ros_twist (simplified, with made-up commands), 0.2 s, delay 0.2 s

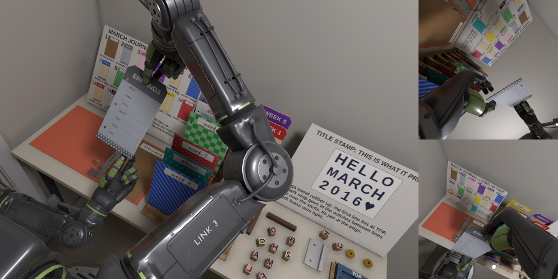R 479 -30 407, -33 26 -91, 94 2 -33, 0, tips 15 42 123, 24 52 125, 7 53 124, -10 43 56, -22 41 51. L 377 -32 217, 49 -17 86, -87 -8 48, 22, tips 15 -27 124, 24 -64 126, 6 -65 125, -10 -40 66, -21 -39 59. Base. Camera 62 -296 824, 62 13 -77, 42 -89 19

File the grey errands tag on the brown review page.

right_twist: {linear: {x: -0.002, y: 0.000, z: 0.001}, angular: {x: 0.00, y: 0.00, z: 0.00}}
right_gripper: {position: 0.000}
right_thumb: {thumb_x: 0.000, thumb_y: 0.000, thumb_z: 0.000}
right_index: {index_x: 0.000, index_y: 0.000, index_z: 0.000}
right_middle: {middle_x: 0.000, middle_y: 0.000, middle_z: 0.000}
right_ring: {ring_x: 0.000, ring_y: 0.000, ring_z: 0.000}
right_little: {little_x: 0.000, little_y: 0.000, little_z: 0.000}
left_twist: {linear: {x: 0.006, y: -0.005, z: 0.011}, angular: {x: 0.00, y: 0.00, z: 0.00}}
left_gripper: {position: 0.008}
left_thumb: {thumb_x: 0.000, thumb_y: -0.016, thumb_z: 0.000}
left_index: {index_x: 0.000, index_y: 0.019, index_z: 0.001}
left_middle: {middle_x: 0.000, middle_y: 0.017, middle_z: 0.000}
left_ring: {ring_x: 0.000, ring_y: 0.000, ring_z: 0.000}
left_little: {little_x: 0.000, little_y: 0.000, little_z: 0.000}
cmd_vel: {linear: {x: 0.000, y: 0.000}, angular: {z: 0.00}}
